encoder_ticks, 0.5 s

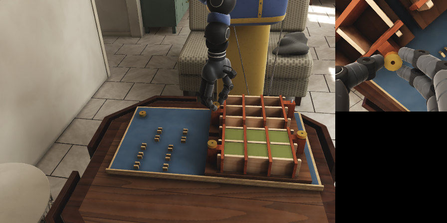R joints 113 24 -131 94 -58 19 -153, 835 -159 882, 0 0 -100, 66 -76 0, 19, tips 0 -22 176, 15 20 178, -15 20 178. Torso joints 652. Camera 1769 -151 1493, -81 -16 -57, -14 99 -8
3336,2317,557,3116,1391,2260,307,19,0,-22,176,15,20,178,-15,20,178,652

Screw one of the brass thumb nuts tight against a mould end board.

3330,2317,556,3114,1394,2254,306,4,0,-19,175,15,17,177,-15,18,177,652
